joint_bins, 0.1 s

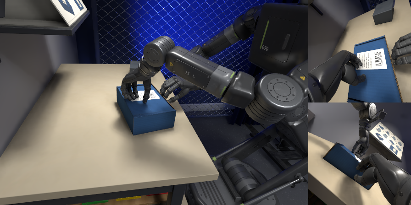R joints 42 32 -83 116 -41 -70 83, 473 -25 847, 72 10 -69, 66 21 72, 16, tips 15 31 125, 21 62 126, 4 63 125, -12 62 122, -28 65 109. L joints 70 18 -58 69 70 -69 -11, 593 31 890, -8 -1 -100, -60 80 4, 30, tips 15 -24 124, 21 -69 125, 4 -68 124, -13 -71 121, -27 -72 109. Torso joints 269. Base. Camera 682 644 1234, -20 -84 -50, -98 18 8

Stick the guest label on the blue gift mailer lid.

128 128 128 128 128 128 128 42 128 128 128 128 128 128 128 128 128 128 128 128 128 128 128 126 131 127 138 126 127 135 85 128 128 128 128 128 128 128 128 128 128 128 128 128 128 128 128 128 128 128
